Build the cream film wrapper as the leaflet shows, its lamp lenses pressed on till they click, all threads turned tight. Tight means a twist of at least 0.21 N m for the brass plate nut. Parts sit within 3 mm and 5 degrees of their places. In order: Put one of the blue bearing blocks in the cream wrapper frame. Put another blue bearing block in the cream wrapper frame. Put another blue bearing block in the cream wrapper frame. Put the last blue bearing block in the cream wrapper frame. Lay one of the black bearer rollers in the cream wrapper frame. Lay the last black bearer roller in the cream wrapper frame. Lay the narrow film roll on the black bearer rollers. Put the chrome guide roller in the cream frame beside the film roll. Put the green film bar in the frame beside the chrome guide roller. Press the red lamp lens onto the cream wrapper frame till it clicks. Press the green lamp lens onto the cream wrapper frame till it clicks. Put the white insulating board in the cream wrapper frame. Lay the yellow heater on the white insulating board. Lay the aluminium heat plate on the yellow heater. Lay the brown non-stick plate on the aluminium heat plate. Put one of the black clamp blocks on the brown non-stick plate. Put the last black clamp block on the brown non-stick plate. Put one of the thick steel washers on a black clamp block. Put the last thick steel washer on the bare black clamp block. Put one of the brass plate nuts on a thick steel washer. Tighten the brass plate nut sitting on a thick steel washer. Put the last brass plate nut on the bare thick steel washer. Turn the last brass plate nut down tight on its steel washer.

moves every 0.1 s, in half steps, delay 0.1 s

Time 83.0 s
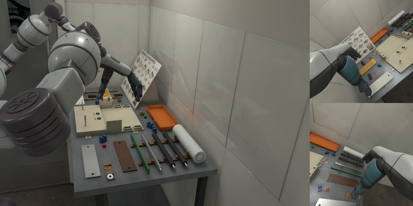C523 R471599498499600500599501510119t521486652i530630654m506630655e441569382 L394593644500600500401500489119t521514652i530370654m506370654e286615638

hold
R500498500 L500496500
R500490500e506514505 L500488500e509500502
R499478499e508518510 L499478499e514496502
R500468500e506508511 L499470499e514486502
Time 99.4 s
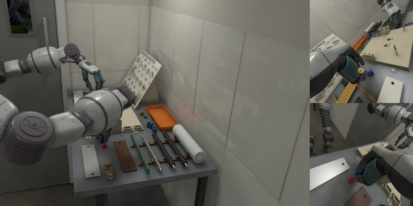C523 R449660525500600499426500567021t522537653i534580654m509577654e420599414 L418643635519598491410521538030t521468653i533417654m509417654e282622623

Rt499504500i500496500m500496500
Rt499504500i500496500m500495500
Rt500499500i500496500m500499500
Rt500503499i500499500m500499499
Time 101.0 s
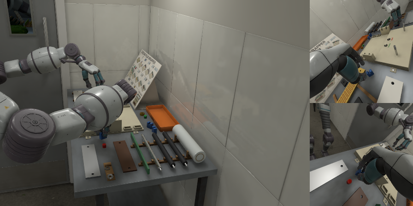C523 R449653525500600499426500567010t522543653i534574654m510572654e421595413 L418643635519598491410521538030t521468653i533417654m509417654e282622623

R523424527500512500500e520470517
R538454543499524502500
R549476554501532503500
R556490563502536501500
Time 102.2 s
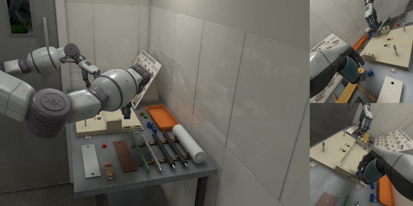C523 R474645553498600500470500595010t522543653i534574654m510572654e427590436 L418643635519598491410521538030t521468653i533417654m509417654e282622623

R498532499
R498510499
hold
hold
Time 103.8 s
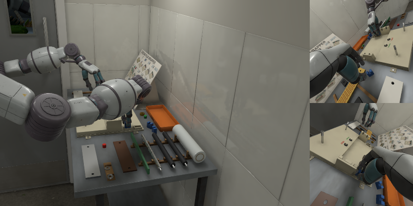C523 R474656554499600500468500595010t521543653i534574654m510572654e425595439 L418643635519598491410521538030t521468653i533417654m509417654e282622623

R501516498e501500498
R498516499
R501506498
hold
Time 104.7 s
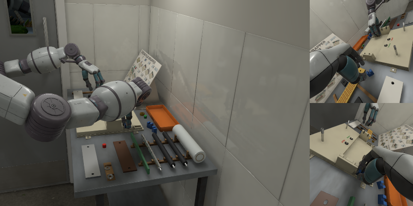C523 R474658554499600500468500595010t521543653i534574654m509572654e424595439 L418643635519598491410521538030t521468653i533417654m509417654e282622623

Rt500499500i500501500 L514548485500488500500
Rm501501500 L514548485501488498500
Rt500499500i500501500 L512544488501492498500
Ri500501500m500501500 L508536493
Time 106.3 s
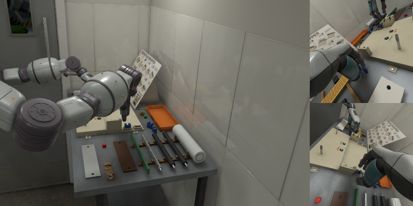C523 R471641544499600500499500600040t521528654i534588655m509588654e425591420 L423660631520598493407521529013t522459654i534425655m509426655e282629615

R487494458500536500500 Lt501487495i499505498m500505497
R487492458500536500500 Lt502483494i499508497m500508496
R487494455500538500500
R487494455500538500500 Li499508498m499507498
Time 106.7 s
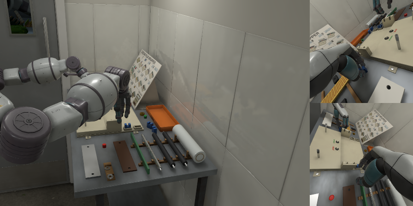C523 R469639534499600500527501596040t521528654i534588655m509588654e422592406 L423660631520598493407521529010t522456652i534426654m509426653e282629615

R488494456500536500500
R488494456500536500500
R487494458500538500500e481502461
R487494458498538499500
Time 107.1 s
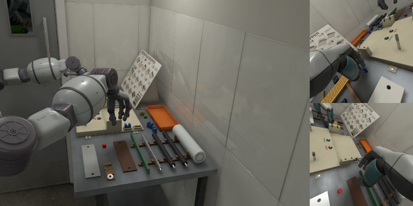C523 R466637525499600500553500585040t521528654i534588655m509588654e417594396 L423660631520598493407521529010t522457653i534426654m509426654e282629615

R488494456498538499500
R486496457500538500500
R487494455498538499500
R487494458497536501500
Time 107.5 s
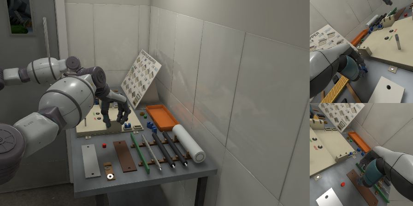C523 R463636515500600501576500565040t521528654i534588655m509588654e412595388 L423660631520598493407521529010t522457653i534426654m509426654e282629615

R487494458497536501500
R488494456497538501500
R489494459498536499500e489504487
R490496466498530499500e493502489
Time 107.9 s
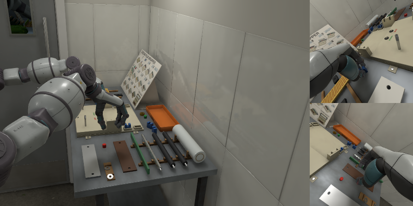C523 R461634506500600500591500541040t521528654i534588655m509588654e408597384 L423660631520598493407521529010t522457653i534426654m509426654e282629615

R491498476497520501500
R497500489497510501500
hold
hold
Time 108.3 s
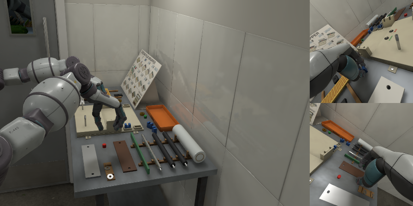C523 R459634501500600500596500529040t521528654i534588655m509588654e407598382 L423660631520598493407521529010t522457653i534426654m509426654e282629615

hold
L500468500
L503434499e509486517
L515414497e523482520
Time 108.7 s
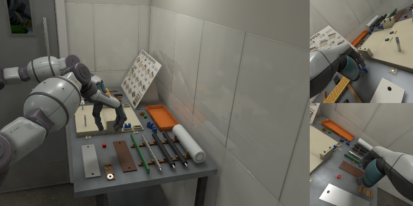C523 R459634501500600499596500529040t521528654i534588655m509588654e407598383 L423655631520598493407521529010t522457653i534426654m509426654e282628616

L526422492500496500500e533484519
R500502500 L525448494500484500500e523498504
L517480494499470502500
L515494495500464500500
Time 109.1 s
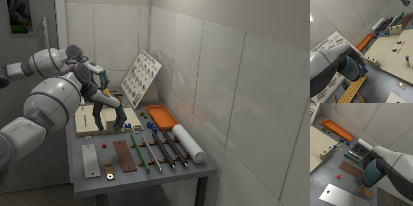C523 R459634501500600499596500529040t521528654i534588655m509588654e407598383 L427642630520598495404521521010t522457653i534426654m509426654e287626619

L516494496501462498500
L517496494501462498500
L520496493502462501500
L522498494502462501500
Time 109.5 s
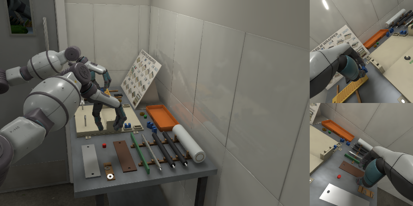C523 R459634501500600499596500530040t521528654i534588655m509588654e407598383 L431641629521598500402521493010t522457653i534426654m509426654e289631612

L523498493503462499500e537534448
L523500493503464499500e542534444
L525498494502464501500
L526500492502462501500
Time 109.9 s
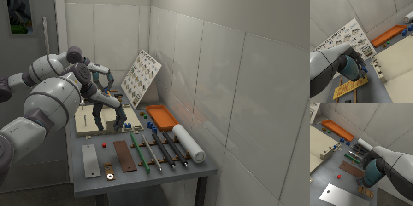C523 R459634501500600499596500530040t521528654i534588655m509588654e407598383 L436640628520598506408521467010t522457653i534426654m509426654e297638602

L526502492502462501500
L527502493502462501500
L527500493502462501500
L528500491502462501500
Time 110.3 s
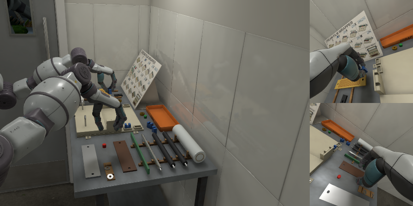C523 R459634501500600499596500530040t521528654i534588655m509588654e407598383 L441640627517598510421520442010t522457653i534426654m509426654e309643591

L527502493503462502500
L527502493503462502500
L527502493502462501500
L527500493502462501500e558492471
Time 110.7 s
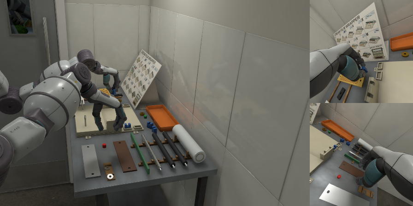C523 R459634501500600499596500530040t521528654i534588655m509588654e407598383 L447640626513598515440520422010t522457653i534426654m509426654e322644580

L530500492502464501500t501486496i498508497m500507497e552482498
L529502494502464501500e551476509
L526502495502462501500e552472514
L525502494502462501500e556474500
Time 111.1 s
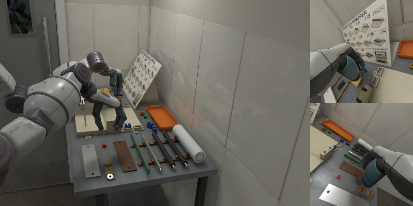C523 R459634501500600499596500530040t521528654i534588655m509588654e407598383 L453640624508598518464520409010t521457653i533427654m509427654e334641577

L524500495502462501500e562478481
L525500494501464503500e564478470
L522502494499464502500e564474470
L521502496500462500500
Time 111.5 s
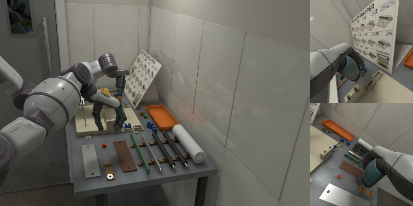C523 R459634501500600499596500530040t521528654i534588655m509588654e407598383 L458641623502598520491520402010t521457653i533427654m509427654e346636575

L518504497502462501500
L518504497501464503500
L521506496499466502500
L527524493500474500500
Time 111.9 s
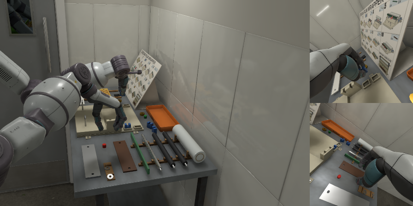C523 R459634501500600499596500530040t521528654i534588655m509588654e407598383 L462641623496598520519520404010t521457653i533427654m509427654e359629569

L530544492502486501500
L520552498502494501500
L507546500
L500528500
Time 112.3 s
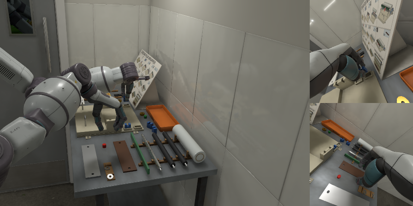C523 R459634501500600499596500530040t521528654i534588655m509588654e407598383 L467650622493598520529521407010t521457653i533427654m509427654e367624564

L498510499
hold
hold
L502500501
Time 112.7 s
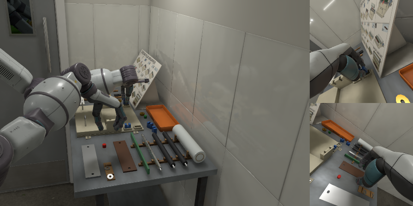C523 R459634501500600499596500530040t521528654i534588655m509588654e407598383 L466653621493598520529521406010t521457653i533427654m509427654e366625564

L503500502498500499500
L503502502
L502506501
L500510500
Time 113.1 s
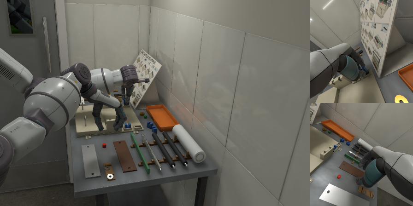C523 R459634501500600499596500530040t521528654i534588655m509588654e407598383 L467653622494598519529520406010t521457653i533427654m509427654e367625564

L500510500
L500508500
L500508500
L500510500
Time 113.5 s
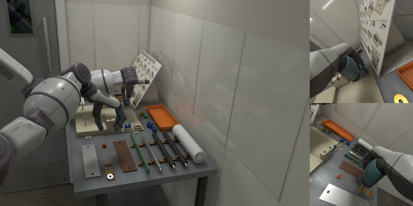C523 R459634501500600499596500530040t521528654i534588655m509588654e407598383 L467655622494598519529520406010t521457653i533427654m509427654e366625564

L500510500
L499512502
L499508502
L500508500t502484495i499506498m499506498
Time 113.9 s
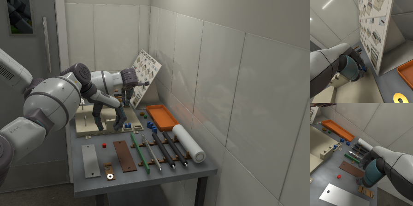C523 R459634501500600499596500530040t521528654i534588655m509588654e407598383 L467657622494598519529520406010t521457653i533427654m509427653e366625563

hold
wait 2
L500500500
hold
hold
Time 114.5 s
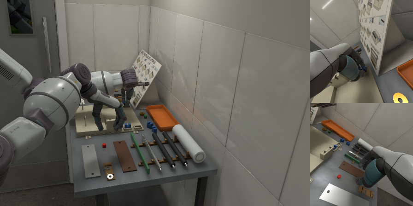C523 R459634501500600499596500530040t521528654i534588655m509588654e407598383 L467658622494598519529520406010t521457653i533426654m508426654e366625563

hold
R518504520501498498500t500503500i500498500m500499500 L499502502t501487496m500506497
R538510543502498497500t500507500i500495500m500496500 L499504502t500495498i500503499m500502499
R554514562501498494500i500495500m500495500 Lt500501500i500499500m500499500
R563516571503498490500t500506500i500494500m500495500
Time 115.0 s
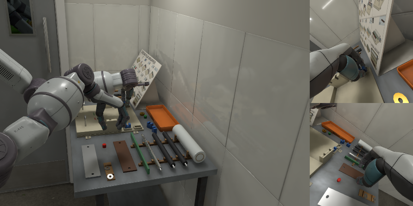C523 R463635506501600500595499530035t521531654i534586655m509587654e409599387 L467658622494598519529520406011t521457653i533426654m509426654e366625563

R566516578503498490500i500495500m500495500e524510570 Li500499500m500499500
R567514576504498489500t500502499i500499500m500499500e525506572 Lt500501500i500499500m500499500
R570514575504498489500t501508498i500496499m500497499e520508572 Lt500502500i500498500m500498500
R567518576504498489500t500500499i500499500m500498500e518508573 L500496500t500507500i500494500m500494500
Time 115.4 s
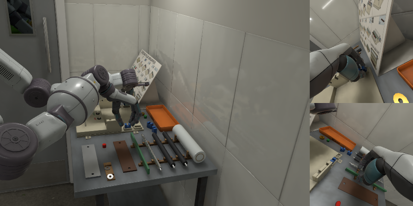C523 R478638522507600502595493532024t521537653i534580655m509581654e414601403 L467658622494598519529520406014t521459653i533424654m509424654e366625563

R569514577504498489500t500499500e517504575 L502466497t500510500i500492500m500493500
R567514576504498489500e514502575 L500440493t500502500i500498500m500499500
R560516568504498489500e511502569 L481446501499510502500t500502500i500497500m500498500
R552514558505498491500e509502561 L463464511496520502500t500504500i500495500m500495500
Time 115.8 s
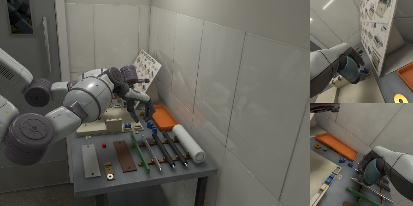C523 R493642539514599504593486533021t522538653i534579655m509579654e419602420 L467651621494598519529520406028t521467653i533418654m509418654e367624563

R538510543504498493500e505502542 L458478517496528502500t500507500i500493500m500492500
R522502529e503500527 L462480517496534502500
R509502512e500500512 L460484514494536503500
R503502502502500497500 L457484514495536501500
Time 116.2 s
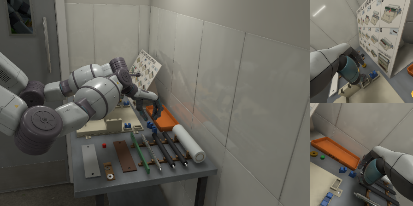C523 R502644549517598506592482534021t522537653i534579655m509579654e420602430 L459645624496598518509518402039t521472653i533412654m509412654e356632569

L455482518495536501500
L452484518494536503500
L451482520494536503500
L453482521495536501500
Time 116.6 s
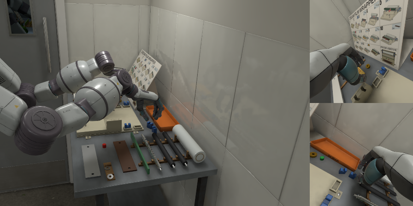C523 R502644549519598507592480534021t522537653i534579655m509579654e420602430 L450641627499599515481514403041t521472653i533411654m509411654e341638576

L454482519495536501500e434510545
L452482518494536503500
L452482518494536503500
L454482519495536501500
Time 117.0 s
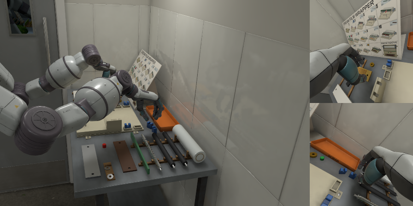C523 R502644549519598507592480534021t522537653i534579655m509579654e420602430 L439637631500599511455510411041t521472653i533411654m509411654e327640586

L454484519495536501500
L451482520494536503500
L451482520494536503500
L453482521492536502500
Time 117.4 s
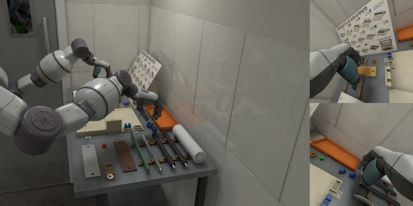C523 R502644549519598507592480534021t522537653i534579655m509579654e420602430 L429633635501600508432507427041t521472653i533411654m509411654e314640594

L453484521492536502500
L454482519494536503500
L454482519494536503500
L456482520492534502500
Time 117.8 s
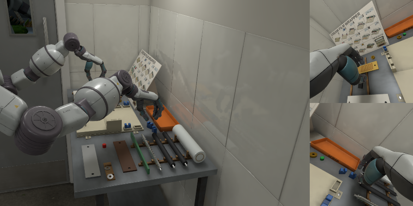C523 R502644549519598507592480534021t522537653i534579655m509579654e420602430 L419629639501600504414503449041t521472653i533411654m509411654e303637603

L462486517492528502500
L471490513495522501500
L485496510
L495500504
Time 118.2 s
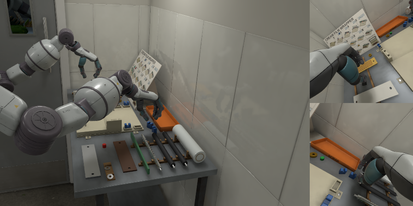C523 R502644549519598507592480534021t522537653i534579655m509579654e420602430 L410626642500600500405500469041t521472653i533411654m509411654e295633610

L500502500499500502500
hold
R501502503
R507520508
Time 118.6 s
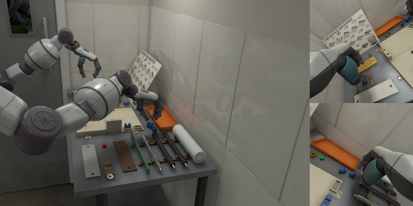C523 R502644549519598507592480534021t522537653i534579655m509579654e420602430 L410626642500600500404500471041t521472653i533411654m509411654e295633610

R511540513
R514550513500498500500
R514544513
R511536509
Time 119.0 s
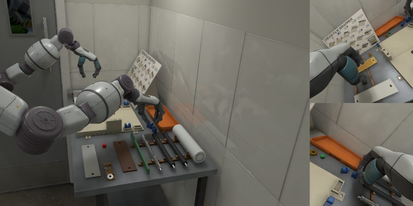C523 R504651551518598507592480534021t522537653i534579655m509579654e419604434 L410626643499600500404499470041t521472653i533411654m509411654e295633610

R507532504
R505528503e498502508
R503524502
R502514501
